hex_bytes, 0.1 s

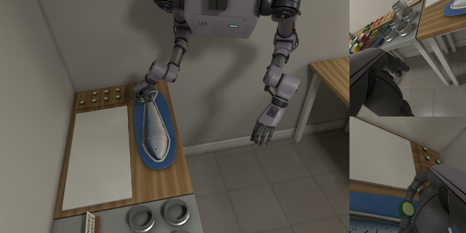R -239 927 1122, 2 100 -8, -95 4 30, 12, tips 15 26 108, 22 64 110, 5 44 68, -12 41 61, -27 39 55. L 304 878 817, 0 100 0, 73 0 69, 96, tips 15 12 123, 26 -105 124, 5 -106 125, -16 -106 122, -40 -102 103. Base. Camera 1027, -5 68 73, 100 8 0

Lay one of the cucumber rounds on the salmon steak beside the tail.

78C7C17F580880B7E9E6C800800800800800800800800800800800800800800800800800800800800800000800800800800800800800800800800800800800800800800800800
